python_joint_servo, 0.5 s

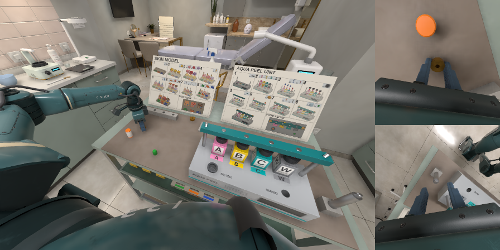R joints 116 79 -96 120 -76 105 -8, 348 -352 225, 0 0 -100, -76 65 0, 43. L joints 81 67 -95 89 -93 78 -24, 464 418 24, 0 0 -100, 71 70 0, 28. Torso joints 405. Base. Camera 107 30 478, 68 26 -68, 36 -93 0
right.servo_j([2.023, 1.386, -1.670, 2.088, -1.326, 1.828, -0.133])
right.gripper.move(0.043)
left.servo_j([1.422, 1.177, -1.649, 1.551, -1.628, 1.356, -0.412])
left.gripper.move(0.028)
torso.move(0.405)
base.move(0.000, 0.000, 0.000)

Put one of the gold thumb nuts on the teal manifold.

left.servo_j([1.495, 1.155, -1.597, 1.707, -1.617, 1.484, 0.069])
left.gripper.move(0.019)
